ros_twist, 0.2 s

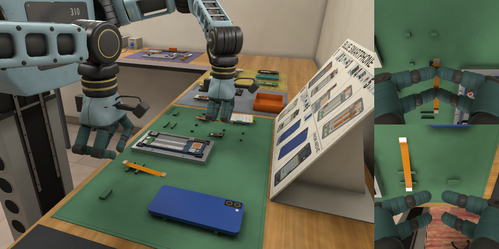R 331 -174 65, 0 0 -100, 1 -100 0, 12, tips 19 -14 109, 19 14 109, -19 14 109, -19 -14 109. L 498 105 43, 1 1 -100, 0 -100 -1, 0, tips 19 7 108, 19 -8 108, -19 -8 108, -19 7 108. Base. Camera 619 -554 349, -28 86 -42, 95 32 2

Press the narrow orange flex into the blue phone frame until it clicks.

right_twist: {linear: {x: -0.001, y: -0.002, z: 0.000}, angular: {x: 0.00, y: 0.00, z: 0.00}}
right_gripper: {position: 0.012}
right_thumb: {thumb_x: 0.000, thumb_y: 0.000, thumb_z: 0.000}
right_index: {index_x: 0.000, index_y: 0.000, index_z: 0.000}
right_middle: {middle_x: 0.000, middle_y: 0.000, middle_z: 0.000}
right_ring: {ring_x: 0.000, ring_y: 0.000, ring_z: 0.000}
left_twist: {linear: {x: -0.175, y: -0.183, z: 0.004}, angular: {x: 0.00, y: 0.00, z: 0.00}}
left_gripper: {position: 0.000}
left_thumb: {thumb_x: 0.000, thumb_y: 0.000, thumb_z: 0.000}
left_index: {index_x: 0.000, index_y: 0.000, index_z: 0.000}
left_middle: {middle_x: 0.000, middle_y: 0.000, middle_z: 0.000}
left_ring: {ring_x: 0.000, ring_y: 0.000, ring_z: 0.000}
cmd_vel: {linear: {x: 0.000, y: 0.000}, angular: {z: 0.00}}
